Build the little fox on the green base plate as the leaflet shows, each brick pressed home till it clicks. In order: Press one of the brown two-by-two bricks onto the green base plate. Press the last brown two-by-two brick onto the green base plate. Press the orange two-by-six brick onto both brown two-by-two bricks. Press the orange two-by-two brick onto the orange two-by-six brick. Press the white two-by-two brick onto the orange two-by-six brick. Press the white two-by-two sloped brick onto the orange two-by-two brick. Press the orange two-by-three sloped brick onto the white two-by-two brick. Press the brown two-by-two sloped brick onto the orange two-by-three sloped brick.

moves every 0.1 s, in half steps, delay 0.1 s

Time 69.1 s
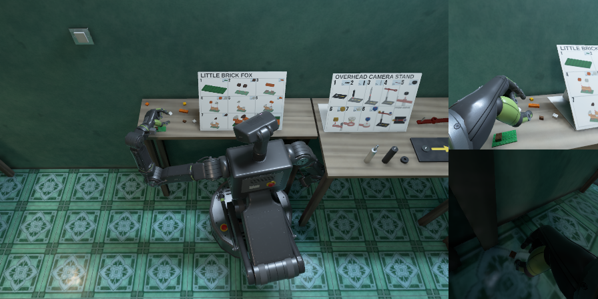C558 R644999524475593526586509551016t515525624i515569626m507544574r490541566l479539560e638902471 L431806494562562547518547414017t515475625i515431626m506457574r490460566l479461559e413862443

R496502505497496497500
R493508512495490493500
R489512517496486489500
R486514520496484489500
R490518515496488492500
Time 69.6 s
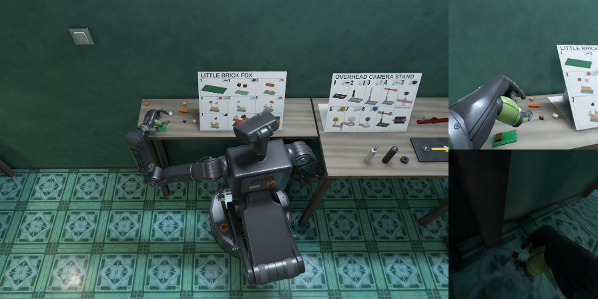C558 R643999526479595522582506557016t515525624i515569626m507544574r490541566l479539560e634904474 L431806494562562547518547414017t515475625i515431626m506457574r490460566l479461559e413862443

R495524509498494496500
R499524502
R500514500
hold
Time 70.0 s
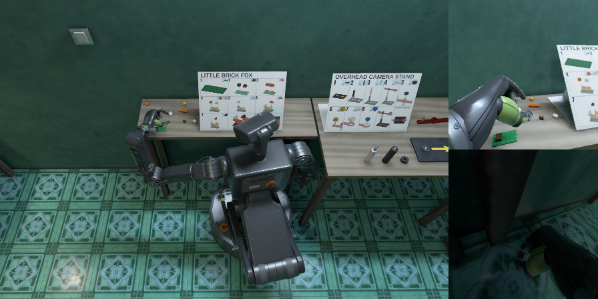C558 R642999528481596520580503560015t515525624i515567625m507544574r490541566l479539560e625908478 L431806494562562547518547414017t515475625i515431626m506457574r490460566l479461559e413862443

R497504497
R497502497i499504501
hold
R497500497i499504501
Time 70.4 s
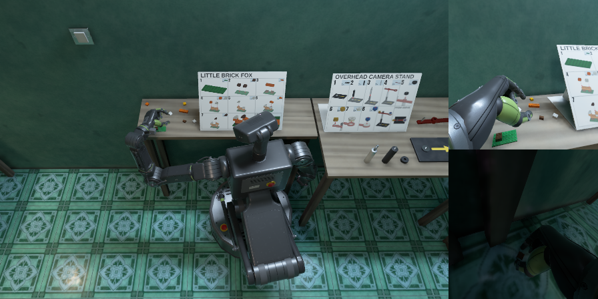C558 R642999528481596520580503560015t515525624i515567625m507544574r490541566l479539560e626908477 L431806494562562547518547414017t515475625i515431626m506457574r490460566l479461559e413862443

hold
Ri499504500
hold
hold
hold
